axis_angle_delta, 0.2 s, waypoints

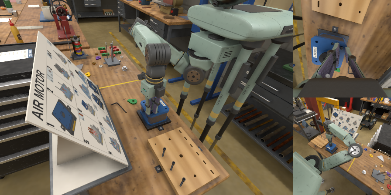R 560 118 80, 0 0 -100, 98 22 0, 15. Base. Camera 812 504 524, -39 -66 -64, -89 46 7

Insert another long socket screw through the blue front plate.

position: -0.1 0.0 0.4; rotation: 0.00 -0.22 0.98 0.2; gripper: 2.3
base: 0.0 0.0 0.0
